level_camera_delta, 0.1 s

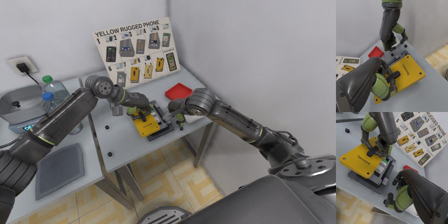R 32 493 380, 1 100 0, -48 0 88, 14, tips 18 27 107, 17 67 108, 6 44 74, -10 40 66, -21 39 60. L -108 480 387, 1 100 -1, -87 0 -49, 4, tips 18 -33 106, 18 -60 108, 7 -45 62, -10 -42 56, -22 -41 51. Base. Head -23 49. Camera 536, 0 76 66, 100 0 0

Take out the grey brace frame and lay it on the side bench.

R460498514500500500499i501500500m500500500r500500500l499500500 L465504470499500500496t501491496i502511494m500500500r499500500l501501501 B500500500
